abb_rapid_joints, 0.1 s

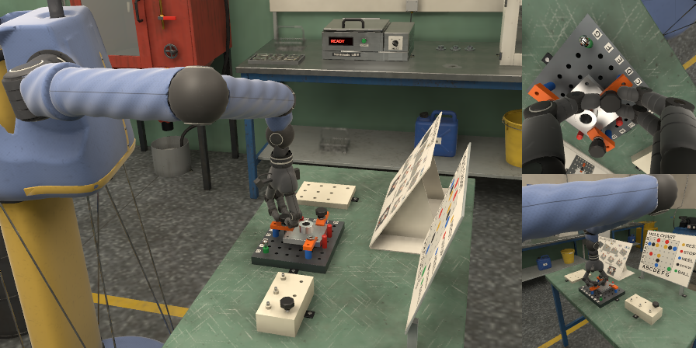R joints 100 32 -113 114 -71 0 48, 674 -122 74, 1 0 -100, -54 84 -1, 22, tips 0 -23 158, 15 21 159, -15 21 160. Torso joints 750. Base. Camera 871 -1678 945, -15 90 -42, 99 14 -6
MoveAbsJ [100.0,32.4,-112.9,114.2,-70.7,-0.2,47.6], vmax, fine, tool0;
g_MoveTo 21.9;
Set_thumb [0.0,-23.1,157.8];
Set_index [15.2,21.4,159.5];
Set_middle [-15.2,21.0,159.9];
Set_torso [749.8];
Set_base [0.0,0.0,0.0];

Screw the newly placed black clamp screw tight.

MoveAbsJ [98.8,33.0,-111.3,114.2,-72.0,-0.7,71.3], vmax, fine, tool0;
g_MoveTo 7.0;
Set_thumb [0.0,-18.9,155.9];
Set_index [15.2,17.7,158.4];
Set_middle [-15.2,18.0,158.5];
